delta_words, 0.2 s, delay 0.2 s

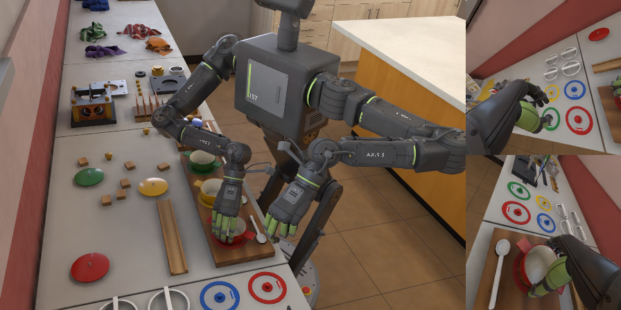R 34 872 904, -1 100 3, -21 3 -98, 91, tips 15 -8 124, 22 98 125, 4 99 125, -13 94 122, -28 92 108. L 143 707 717, 0 100 0, 73 0 69, 23, tips 15 -28 124, 24 -66 126, 6 -65 125, -10 -40 66, -21 -39 59. Base. Camera 936, 2 56 83, 100 -4 0

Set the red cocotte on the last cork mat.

R up 2 away 1 tipaway 0 close 15t499546500i499475501m501484499r501495500l500500500 L right 0 close 1t500501500i500500500m500500500r500500500l500500500 B500500500
